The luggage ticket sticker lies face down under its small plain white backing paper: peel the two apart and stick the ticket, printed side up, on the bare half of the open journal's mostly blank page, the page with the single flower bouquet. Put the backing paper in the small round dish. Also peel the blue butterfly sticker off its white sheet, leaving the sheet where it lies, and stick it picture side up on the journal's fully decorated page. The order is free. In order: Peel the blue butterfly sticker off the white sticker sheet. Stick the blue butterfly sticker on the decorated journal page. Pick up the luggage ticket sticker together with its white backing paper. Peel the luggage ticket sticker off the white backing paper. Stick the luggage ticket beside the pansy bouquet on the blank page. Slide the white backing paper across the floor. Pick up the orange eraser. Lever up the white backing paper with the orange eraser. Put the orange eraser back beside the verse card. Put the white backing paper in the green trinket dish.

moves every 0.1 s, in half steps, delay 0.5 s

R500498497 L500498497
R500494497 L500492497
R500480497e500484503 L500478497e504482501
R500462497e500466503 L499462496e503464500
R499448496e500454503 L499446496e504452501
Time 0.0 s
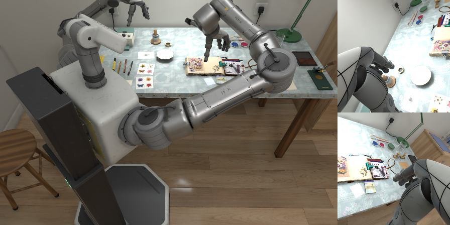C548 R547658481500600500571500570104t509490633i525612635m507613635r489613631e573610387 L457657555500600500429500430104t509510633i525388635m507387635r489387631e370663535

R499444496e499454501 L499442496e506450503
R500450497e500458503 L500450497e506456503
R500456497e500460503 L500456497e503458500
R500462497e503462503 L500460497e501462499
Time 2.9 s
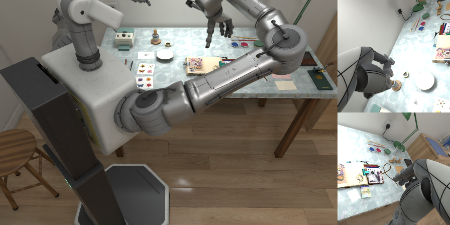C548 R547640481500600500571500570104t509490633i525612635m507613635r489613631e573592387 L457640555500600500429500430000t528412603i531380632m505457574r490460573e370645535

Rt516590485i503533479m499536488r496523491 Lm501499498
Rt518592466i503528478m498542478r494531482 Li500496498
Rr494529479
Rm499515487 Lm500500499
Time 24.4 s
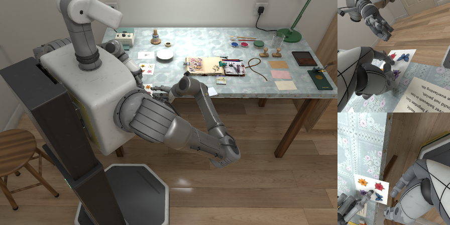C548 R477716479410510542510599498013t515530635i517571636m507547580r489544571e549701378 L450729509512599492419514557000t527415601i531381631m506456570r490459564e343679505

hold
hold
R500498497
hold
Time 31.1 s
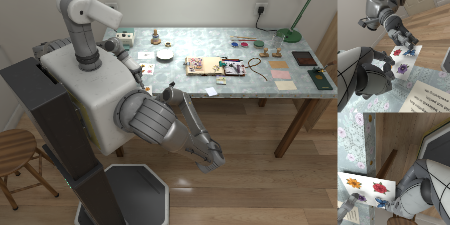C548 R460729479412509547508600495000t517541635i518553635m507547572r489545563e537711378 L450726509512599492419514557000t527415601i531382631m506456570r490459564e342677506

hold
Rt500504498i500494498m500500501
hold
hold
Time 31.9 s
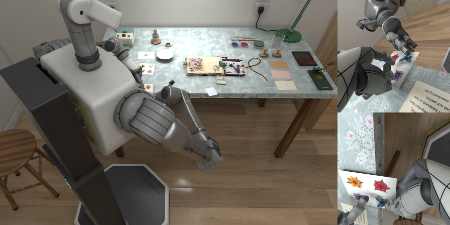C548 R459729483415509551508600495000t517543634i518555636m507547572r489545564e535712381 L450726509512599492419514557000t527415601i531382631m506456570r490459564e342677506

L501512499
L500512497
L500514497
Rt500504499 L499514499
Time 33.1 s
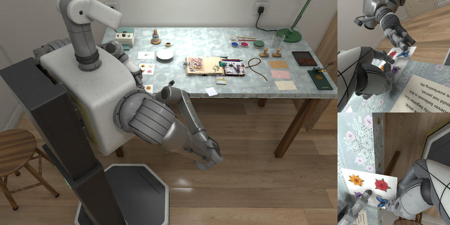C548 R459729483415510551508600495000t517543634i518555636m507547573r489545564e535712381 L450730509514599490420517557000t527415601i532378630m506456570r490459564e343680504

Rm500500502
Rt500499500i500501500 Li498507503
Rt500499500i500502500 Li498508503
Rt500498500i500503500
Rt499494500i499509500m500500501r500500501 Li498509504
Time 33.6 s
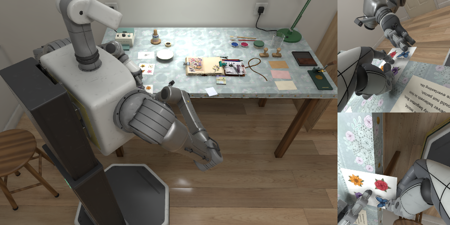C548 R459729483415509551508600495000t517543634i518555636m507547571r489545563e535712381 L450731509514598490420517557000t527415601i532379629m506456570r490459564e343680504

Rt498491500i497519499m500500504r500499504
Rt499491500i497525498m500500506r500499505 Li499510504
Ri499510499m500500502r500499505
Rt500498500i500499500m500500502r500499503
Ri501492501m500500502r500499502
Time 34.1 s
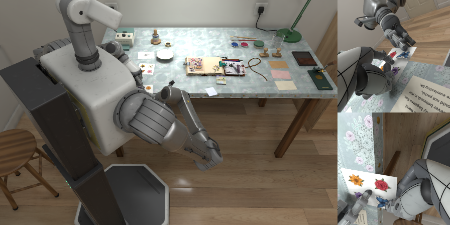C548 R459729483415509551508600495000t517540634i518556636m507547573r489545564e535712381 L450730508514598490420518557000t527415601i531379630m506456570r490459564e343680504

Rt500501500 Li499510503
Rm500500502
Li499511503
hold
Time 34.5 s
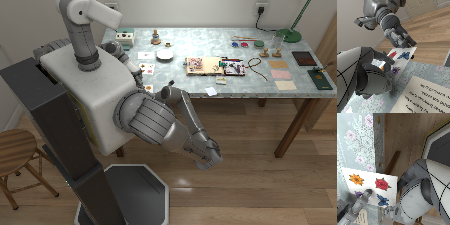C548 R459729483415509551508600495014t515531634i516576635m507547577r489544570e535712381 L451730508514598490420518557000t527415601i531380631m506456570r490459564e343680504

Li498511504
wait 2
R503498506500494500500 L499514499i498512504
R504498513500490500500 L499516499
R504498516500488500500 L499520499
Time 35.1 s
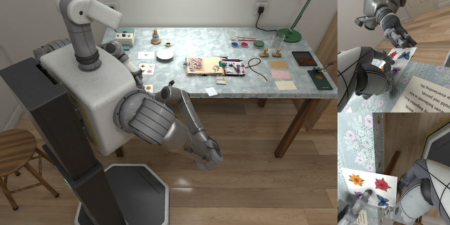C548 R459729483415509551508600495010t515532634i517570636m507547580r489543571e535712381 L451730508514598489420518557000t527415601i531380630m506456570r490459564e343680504

R505500514500488500500 L499520499
R503500509501492501500 L497520497
Li498514505
Rm499500501
Rm499500502
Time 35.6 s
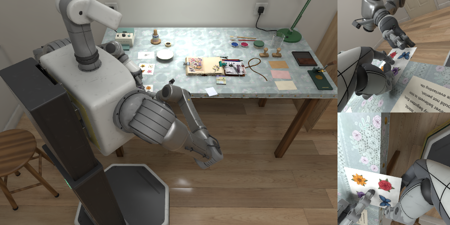C548 R460729485412510547508600495010t515532634i517570636m507547580r489543571e535711383 L451730508515598489420518557000t527415601i531380630m506456570r490459564e343680504

Rt500501500i500498500 Li499515505
R501498501t501504500i500495500m500500501
Ri500494500
Rt500504500i500494500
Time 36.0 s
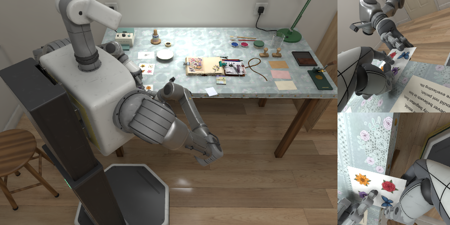C548 R460729486410509543508600496010t515532634i517569636m507547579r489543571e536710386 L451731508516598488420520557000t527415601i531380631m506456570r490459564e343680504

Rt501504500i501494500 Li498515505
Ri501494500 Li498516505
Rt501504500i501494500
Rt500504500i500495499
Ri500496499
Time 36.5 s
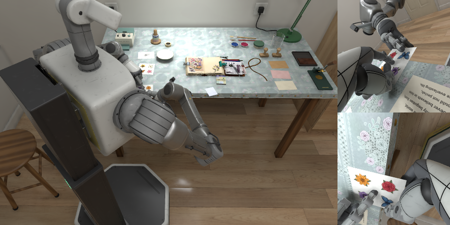C548 R460729486410509543508600496004t516535634i517565636m506547580r489543571e536710386 L451731509516598488420520557000t527415601i531380631m506456570r490459564e343680504

Rt501504500i500498499 Li498517504
Rt501504500i500499500
Rt500502500
Rt500503499i501495499
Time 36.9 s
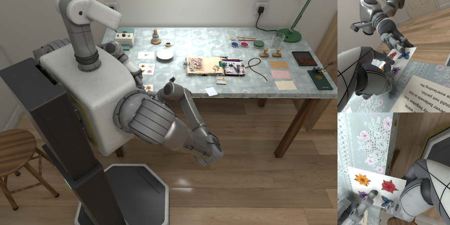C548 R460729486410509543508600496000t517540634i518558636m506547580r489543571e536710386 L451731508516598488420520557000t527415601i531380631m506456570r490459564e343680504

Rt501507497i502490496m500500498r500501498 Li499518505
Rt501510496i502487495m500500497r500500497
R501498501t501510496m500500497r500500497
R502498493t501510497m501500497r500500497 Li498519506
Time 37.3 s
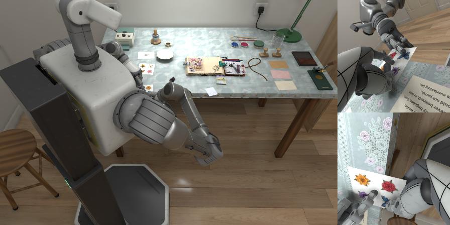C548 R460729486410509543508600496000t517543635i518557636m506547580r489543571e536710386 L451731508516598488420520557000t527415601i531380630m506456570r490459564e343681504

R502498484t501510497m501500497r500500497
R502498476t500510497m500500497r500500497
R501498475t500510497m500500497r500501497 L497518497i497520506
R500498483t500510497m500500497r500501497
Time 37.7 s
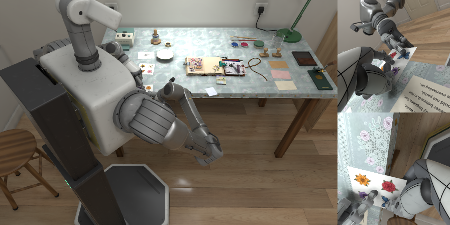C548 R460729486410509543508600496000t517543634i518555635m506547577r489544569e536710386 L451731508516598488420520557000t527415601i531380630m506456570r490459564e343681504

Rt500509497m500500497r500501497 Li497521506
R500498494t500509497m500500497r500501497
Rt500509496m500500497
Rt500509496m500501498r500501499
